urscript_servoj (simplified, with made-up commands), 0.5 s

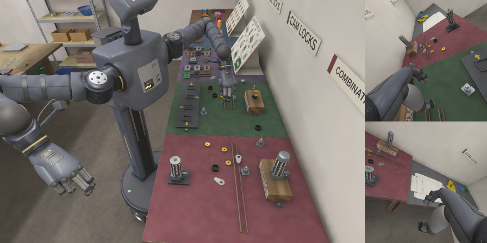R joints 63 124 -51 118 115 -60 -7, 330 -500 273, 0 0 -100, 100 10 0, 48, tips 15 15 124, 24 79 126, 6 79 125, -10 40 66, -21 39 59. L joints 84 96 -92 140 84 -47 3, 351 265 109, -2 -3 -100, -74 67 0, 45, tips 15 -17 125, 24 -77 125, 6 -77 125, -10 -41 66, -21 -39 60. Torso joints 686. Camera 754 -576 753, -47 58 -66, 80 60 -5
right: servoj([1.1072, 2.1696, -0.8985, 2.0585, 2.0023, -1.0472, -0.1169])
right: rq_move(126)
right: set_thumb([0.015, 0.015, 0.124])
right: set_index([0.024, 0.079, 0.126])
right: set_middle([0.006, 0.079, 0.125])
right: set_ring([-0.010, 0.040, 0.066])
right: set_little([-0.021, 0.039, 0.059])
left: servoj([1.4590, 1.6706, -1.6026, 2.4498, 1.4721, -0.8242, 0.0539])
left: rq_move(135)
left: set_thumb([0.015, -0.017, 0.125])
left: set_index([0.024, -0.077, 0.125])
left: set_middle([0.006, -0.077, 0.125])
left: set_ring([-0.010, -0.041, 0.066])
left: set_little([-0.021, -0.039, 0.060])
set_torso([0.686])

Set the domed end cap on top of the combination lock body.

right: servoj([1.1068, 2.1696, -0.8986, 2.0590, 2.0010, -1.0465, -0.1164])
left: servoj([1.5229, 1.9360, -1.7117, 2.2584, 1.7307, -0.8193, -0.3984])
left: rq_move(134)
left: set_middle([0.006, -0.078, 0.125])
